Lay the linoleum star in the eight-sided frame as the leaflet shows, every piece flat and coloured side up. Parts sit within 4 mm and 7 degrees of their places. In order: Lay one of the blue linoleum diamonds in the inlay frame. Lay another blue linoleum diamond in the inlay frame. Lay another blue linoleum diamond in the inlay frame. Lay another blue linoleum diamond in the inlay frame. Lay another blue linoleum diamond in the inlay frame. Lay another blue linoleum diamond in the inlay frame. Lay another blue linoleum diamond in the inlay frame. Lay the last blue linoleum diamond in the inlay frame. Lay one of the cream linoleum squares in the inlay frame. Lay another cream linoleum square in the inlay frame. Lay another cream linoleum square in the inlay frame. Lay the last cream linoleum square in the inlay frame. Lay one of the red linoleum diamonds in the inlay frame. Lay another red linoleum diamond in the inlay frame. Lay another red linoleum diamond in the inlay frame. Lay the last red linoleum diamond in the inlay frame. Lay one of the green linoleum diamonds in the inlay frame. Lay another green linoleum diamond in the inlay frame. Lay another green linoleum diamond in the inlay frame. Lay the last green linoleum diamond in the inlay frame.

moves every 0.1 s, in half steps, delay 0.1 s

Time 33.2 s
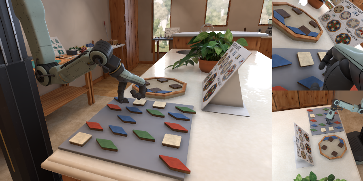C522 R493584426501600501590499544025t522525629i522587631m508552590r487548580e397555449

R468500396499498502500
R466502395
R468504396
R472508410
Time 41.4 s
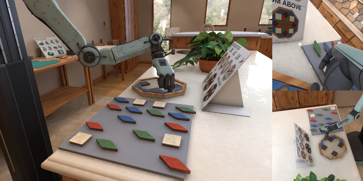C522 R532584456501600501519501402025t522526629i522587631m508552589r487549579e437542466

R432500424499516502500
R432502424499516502500
R432502424499518502500
R434500425499518502500
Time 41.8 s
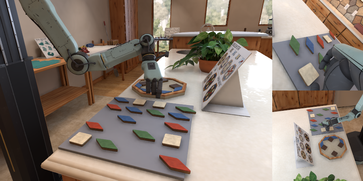C522 R516584439501600501506501400025t522526629i522587631m508552589r487549579e426548459

R435500424497516501500
R432502424497518501500
R432502424499518502500
R435504426499516502500
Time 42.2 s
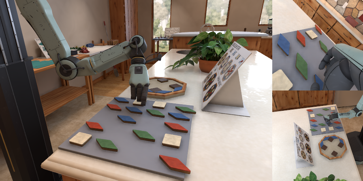C522 R501584422501600501493501400025t522526629i522587631m508552589r487549579e415552454

R444508435499516502500
R453510447499516502500
R469508465497514501500
R481508481497510501500
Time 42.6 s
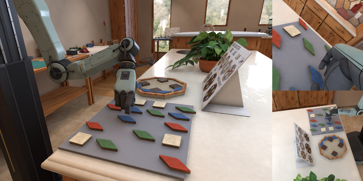C522 R490585410500600501482501402025t522526629i522587631m508552589r487549579e410553452

R491506491
hold
hold
hold
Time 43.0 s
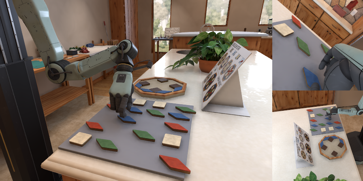C522 R488586407500600500478500402025t522526629i522587631m508552589r487549579e409553452

R502512501
R504526502
R502528501
R500524500500502500500t500502500i500498500
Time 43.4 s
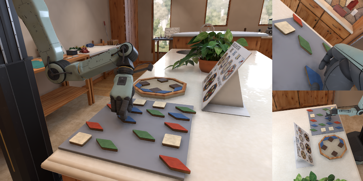C522 R488590407500600500478500402025t522526629i522587631m508552589r487549579e409553452

R500518500t500502499i500498499
R500512500500500500500t500504499i500496499m500500498r500500498
R500506500t500500499i500499500m500500501r500500501
Rt500502500i500498500m500500499r500500499
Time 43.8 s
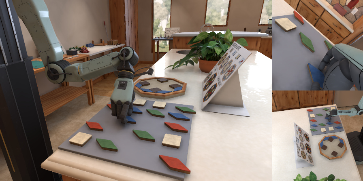C522 R488594407500600500477500403021t522528628i523584630m508552588r487549579e408554452

Rt500499500i500501500m500500501r500500501
Ri500499500
Rt500503500i501495500m500500501
Ri500495500
Rt500504500i500495500
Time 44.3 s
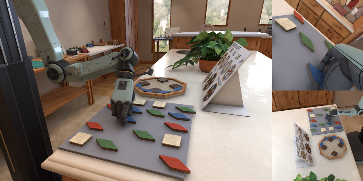C522 R488594407500600500477500403019t522529628i523582630m508552589r487549579e408554452

Rt500501500i500499500
Rt500503499i500497499m500500498r500500498
Rt501505498i501495497m500500496r500500496
hold
R500500500t500506498i501493498m500500496r500500496
R500488500500498500500m500500496r500500497
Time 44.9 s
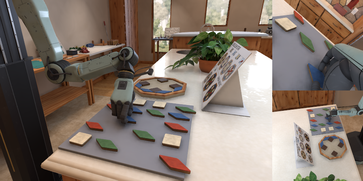C522 R488593407500600500477500403018t523530629i523582630m508552586r487549576e408554452

R501476503500496500500m500500496r500500497
R502468517500488500500m500500496r500501497
R506468535500480500500
R510472558500472500500i501493497m500500496r500501497
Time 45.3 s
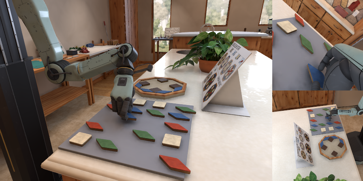C522 R489589409500600500482500402018t522530629i523582631m508552581r487549572e408554452

R514478578500468500500
R517484594500468500500m500501497r500501497
R518492601500466500500
R519498604502466501500
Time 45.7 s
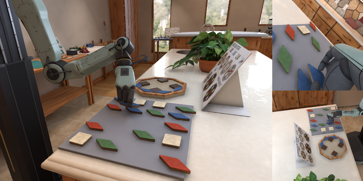C522 R491584425500600500505500400018t522530629i523581631m508553577r487550569e404554456

R520500606502466501500m500501499r500501499
R520500606503466499500
R520502606503466499500
R520502606503466499500
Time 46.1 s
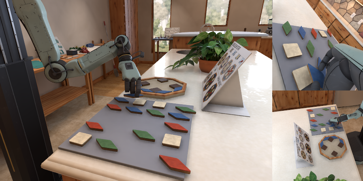C522 R496583451500600499534499406019t522530629i523581631m508554576r487552567e403555460

R520500606502466501500
R520500606502466501500
R520500606503466499500
R520500606503466499500
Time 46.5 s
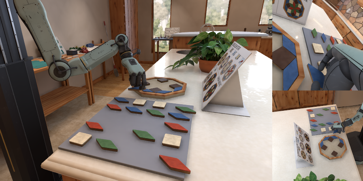C522 R500584475500600499557499418019t522530629i523581631m508554576r487552567e405554465

R520500606503466499500
R520500606502466501500
R520500606502466501500
R520502606503466499500
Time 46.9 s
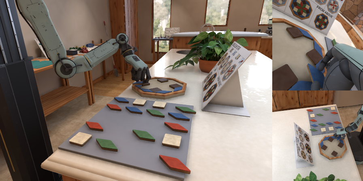C522 R504583498500600499576499435019t522530629i523581631m508554576r487552567e410552472

R519504604503466499500
R518506592503466499500
R514510576503468499500
R509510550502474501500
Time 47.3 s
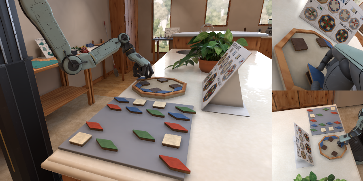C522 R508585520500600499590500457019t522530629i523581631m508554576r487552567e414550478

R506508531502482501500
R504504514503492499500
R501500503503498499500
hold
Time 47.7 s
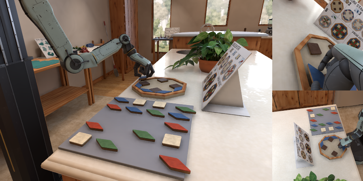C522 R509586526500600499594500467019t522530629i523581631m508554576r487552567e414549479

hold
R500508500
R500516500
R500516500
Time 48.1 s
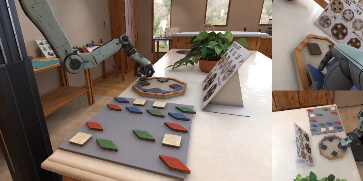C522 R509587526500600500594500467019t522530629i523581631m508554576r487552567e414549479

R500512500501500498500
R500510500
R498510499t501505498i501495498
Rt500502499i500498499
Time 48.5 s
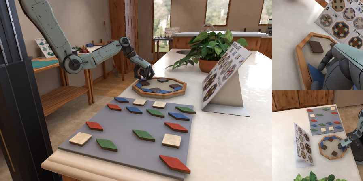C522 R509590526500600500594500467019t522530629i523581631m508554576r487552567e413550478

Rt500499500i500501500
hold
Rt500498500i500501500
Rt500498500i500503500m500499504r500498504
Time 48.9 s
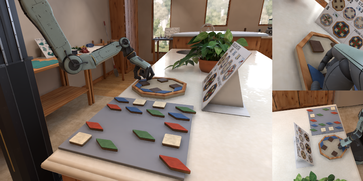C522 R509591526500600500594500467020t522529629i523582631m508554576r487552567e413550478

Rt500499500m500498508r500497507
Rm500498509r500498509
Rm500499508r500499507
R499492497500498500500m500500506r500500505
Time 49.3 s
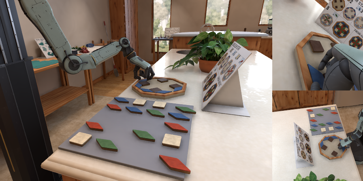C522 R509591525500600500594500467022t522527629i523585631m508552584r487549575e413550478

R498482495500496500500t500499500i500501500
R494478485500490500500t500498500i499502500m500501502r500500502
R487478473500482500500
R478480452500478500500
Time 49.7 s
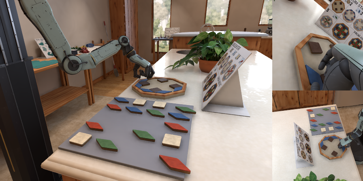C522 R508587523500600500596500473024t522526629i522586631m508552589r487549579e410551475

R470484434500474500500
R466492420500472500500
R464496412500472500500
R462498411500472500500
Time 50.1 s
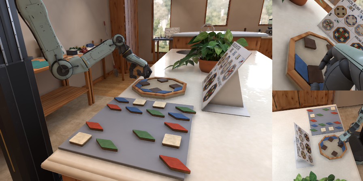C522 R501584508501600500600499493025t522526629i522587631m508553589r487549580e398555463

R460500410499472502500
R460502410499474502500
R463500414500474500500
R463500416500474500500
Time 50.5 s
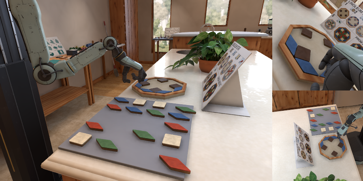C522 R492584488500600501599500515025t522526629i522587631m508553589r487549580e384556455

R465502417499474502500
R466504420497474501500
R465504422497476501500
R467504427499476502500
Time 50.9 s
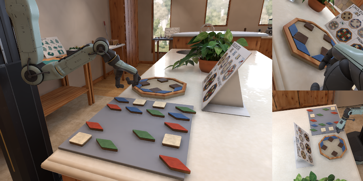C522 R485584472500600501595499532025t522526629i522587631m508553589r487549580e377556456

R472508435499474502500
R478512447497476501500
R487510466497482501500
R493506483499488502500
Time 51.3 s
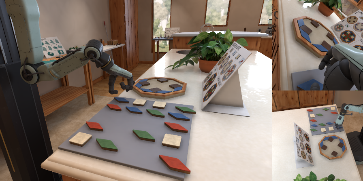C522 R479586457501600500586499551025t522526629i522587631m508553589r487549580e376556459

hold
hold
hold
R500516500499502502500
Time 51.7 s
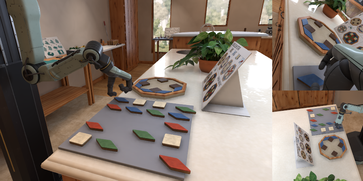C522 R478586455500600500584500554025t522526629i522587631m508553589r487549580e377556458

R500528500499504502500
R500528500
R500524500t500502500i500498500
R500520500t500503499i500497499
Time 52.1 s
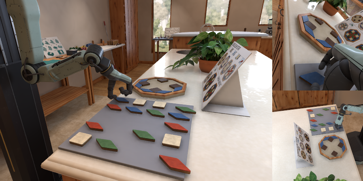C522 R478591455499600500585501553025t522526629i522587631m508553589r487549580e376556459

R500514500t500502500i500498500
Rt500502499i500498499
Rt500501500i500501500
Ri500498500
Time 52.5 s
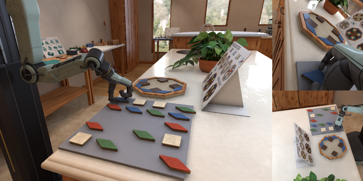C522 R478594455499600500585501552020t522529628i523584630m508553589r487549580e375556459

Rt500503500i501495500
Rt500504500
Rt500501500i500499500
Rt500502499i500499499r500500499
Rt500503499i500497499m500500497r500500497
R500498500m500500496r500500496
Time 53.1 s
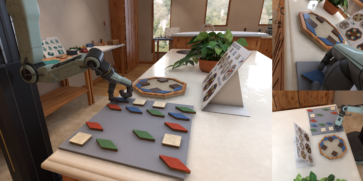C522 R478594455499600500585501552019t522530629i523582630m508553589r487549579e375556459

R502488501t501504499i501496499
R503476504500498500500m500500496r500500497
R508470514500492500500i501495498m500500496r500500497
R519468528500488500500t500505498m500500496r500500497
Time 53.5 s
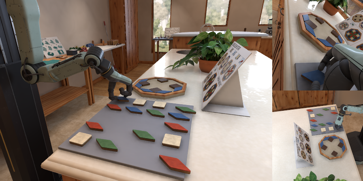C522 R479590456499600500584501554018t523530629i523582631m508553584r487549575e377556458

R532470549500486500500t500506498i501494498m500500496r500501497
R542476566500482500500t500507498m500500496r500501497
R549486577500480500500
R556492585503480499500m500501497r500501497
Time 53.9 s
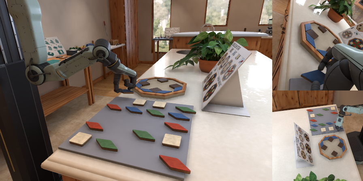C522 R486584468499600499577501564018t522530629i523582631m508553579r487550571e388556456

R559496589503482499500
R558498591501482498500
R556500590501480498500m500500499r500501498
R557500588503480499500
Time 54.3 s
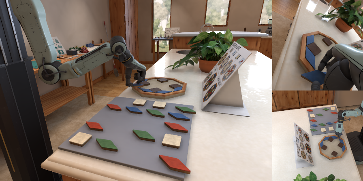C522 R499584488499600499567501574019t522530629i523582631m508554577r487550568e404554457

R557500588503482499500
R557500588501482498500
R557500588501482498500
R559500589503482499500
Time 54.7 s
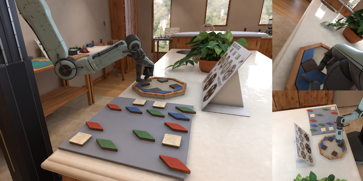C522 R510584505499600499557501582019t522530629i523582631m508554576r487551567e416551462

R559502589503480499500
R556504585501480498500
R549506574501482498500
R542508561503482499500
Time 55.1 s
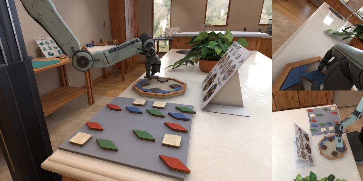C522 R522584525499600499544502590019t522530629i523582631m508554576r487551567e434543471

R528508540504486497500
R517508523502492496500
R507506508501496498500
hold
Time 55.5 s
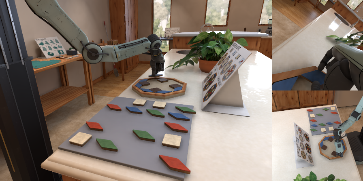C522 R529586535500600499533501594019t522530629i523582631m508554576r487551567e443536476

hold
R500500500
hold
R500506500501502498500
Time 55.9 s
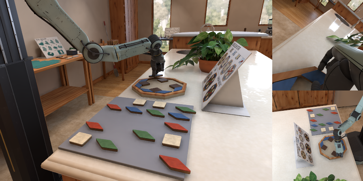C522 R529586535500600500533500594019t522530629i523582631m508554576r487551567e443536476

R500512500
R500514500
R500514500
R502512501500502500500
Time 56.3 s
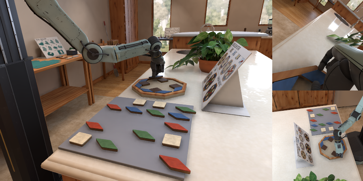C522 R529589535500600500534500594019t522530629i523582631m508554576r487551567e443536476

R502508501t501505498i500495498
R500504500t500502500i500498500
Rt500499500i500501500
hold
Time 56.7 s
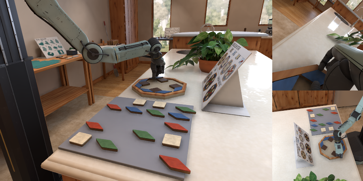C522 R530590535500600500535500594019t522530629i523582631m508554576r487551567e443536476

Rt500498500i500502500
Ri500502500m500499504r500499504
R500498500t500499500m500500507r500497507
R500492500m500501508r500498509
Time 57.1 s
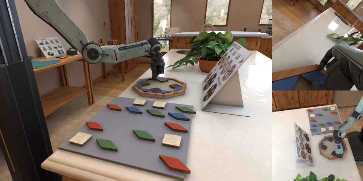C522 R529590535500600500535500594021t522528629i523584631m508553579r487550571e443536476

R498484495500502500500t500499500i499501500m500500507r500498507
R495478484500506500500t500497500i499503500m500499506r500500505
R489478469500510500500m500499505r500500503
R483480448500512500500r500500502
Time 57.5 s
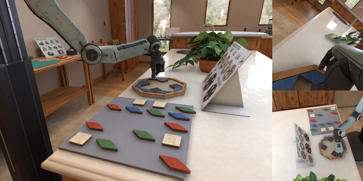C522 R528586532501600500539500592024t522526629i522587631m508552588r487548578e440539474

R477484429500514500500
R473490415500516500500r500500501
R470496409499516502500
R467500405499516502500
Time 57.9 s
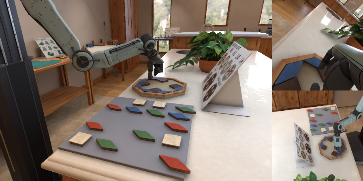C522 R523584517501600500548499588025t522525629i522587631m508553589r487548579e433544468

R468500403499516502500
R468500403499516502500
R468502403499516502500
R470502404499516502500
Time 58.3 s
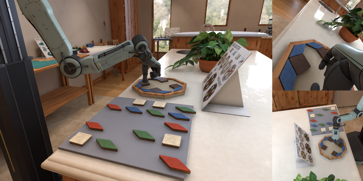C522 R516583493501600500560499580025t522525629i522587631m508553589r487548580e419551458

R470502404499516502500
R469502401499516502500
R469500401497516501500
R470500404497516501500
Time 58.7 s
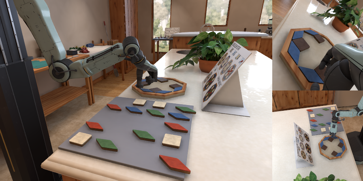C522 R510584474501600501568499573025t522525629i522587631m508553589r487548580e412553454

R468502403499516502500
R468502403499516502500
R471500402497516501500
R469502401497516501500
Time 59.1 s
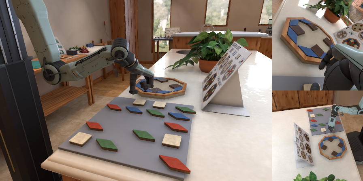C522 R503584453501600501577499564025t522525629i522587631m508553589r487548580e404554451

R469506406499516502500
R474508418499516502500
R478510431497516501500
R486510451497514501500
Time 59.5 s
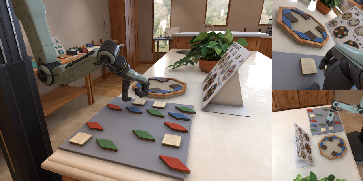C522 R496585432501600500585499553025t522525629i522587631m508553589r487548580e400555449

R493508471499508502500
R498506487500504500500
hold
hold
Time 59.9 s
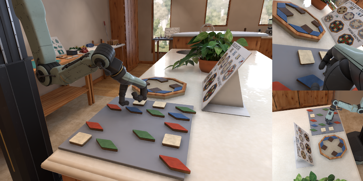C522 R495586428501600501587499549025t522525629i522587631m508553589r487548580e399555448

hold
R498514499499500502500
R497528496499502502500
R498528499
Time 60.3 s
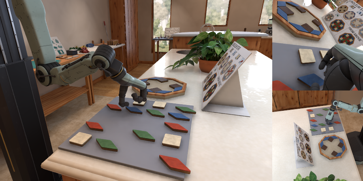C522 R494589427500600500588500548025t522525629i522587631m508553589r487548580e398555449

R500524500t500502500i500498500
R500518500t500502499i500498499
R500512500t501505499i501496499m500500497r500500497
R500506500t500500499i500499500m500500501r500500501
